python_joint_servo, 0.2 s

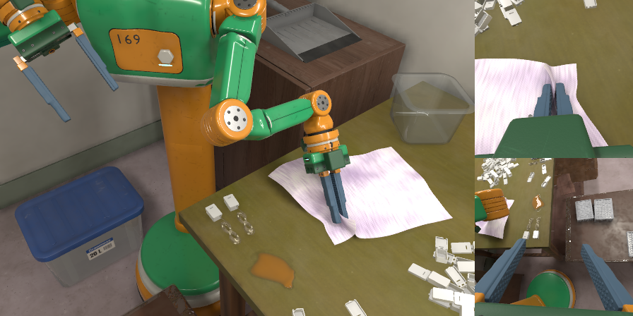R joints 71 50 -28 142 -79 90 52, 290 -52 994, 31 61 -73, 66 -70 -29, 80. L joints 61 -7 123 130 -5 -95 -104, 260 399 736, 57 32 -75, 50 -86 1, 6. Torso joints 701. Camera 806 262 1370, -73 -10 -67, -14 99 1
right.servo_j([1.243, 0.869, -0.496, 2.476, -1.387, 1.566, 0.908])
right.gripper.move(0.080)
left.servo_j([1.068, -0.130, 2.153, 2.276, -0.082, -1.664, -1.811])
left.gripper.move(0.006)
torso.move(0.701)

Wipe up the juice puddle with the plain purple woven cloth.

right.servo_j([1.247, 0.864, -0.501, 2.472, -1.390, 1.568, 0.909])
left.servo_j([1.066, -0.131, 2.153, 2.262, -0.087, -1.649, -1.810])
